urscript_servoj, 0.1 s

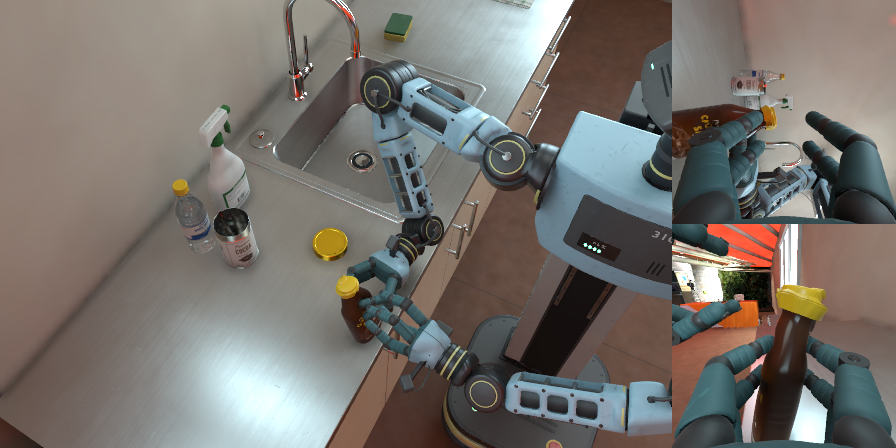R joints 55 108 -126 139 -78 -73 -129, 346 -399 107, 98 -17 0, -17 -98 -1, 21, tips 20 -15 129, 19 22 132, -19 19 130, -19 -25 131. L joints 80 -10 -107 67 -139 -29 43, 382 -336 189, -15 -99 5, 1 5 100, 44, tips 19 30 131, 19 -30 131, -19 -30 131, -19 29 131. Torso joints 747. Camera 824 -126 1138, -49 -32 -81, -49 87 -4
servoj([0.9680, 1.8878, -2.1999, 2.4246, -1.3668, -1.2806, -2.2558]) # right
rq_move(206) # right
set_thumb([0.020, -0.015, 0.129]) # right
set_index([0.019, 0.022, 0.132]) # right
set_middle([-0.019, 0.019, 0.130]) # right
set_ring([-0.019, -0.025, 0.131]) # right
servoj([1.3935, -0.1761, -1.8635, 1.1617, -2.4228, -0.4978, 0.7459]) # left
rq_move(156) # left
set_thumb([0.019, 0.030, 0.131]) # left
set_index([0.019, -0.030, 0.131]) # left
set_middle([-0.019, -0.030, 0.131]) # left
set_ring([-0.019, 0.029, 0.131]) # left
set_torso([0.747])

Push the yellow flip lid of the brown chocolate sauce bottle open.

servoj([0.9667, 1.8781, -2.2069, 2.4196, -1.3650, -1.2831, -2.2591]) # right
rq_move(241) # right
set_thumb([0.018, -0.002, 0.124]) # right
set_index([0.019, -0.007, 0.119]) # right
set_middle([-0.019, -0.005, 0.119]) # right
set_ring([-0.019, 0.006, 0.119]) # right
servoj([1.3948, -0.1772, -1.8643, 1.1593, -2.4227, -0.4992, 0.7483]) # left
rq_move(155) # left
set_thumb([0.019, 0.030, 0.132]) # left
set_ring([-0.019, 0.030, 0.131]) # left
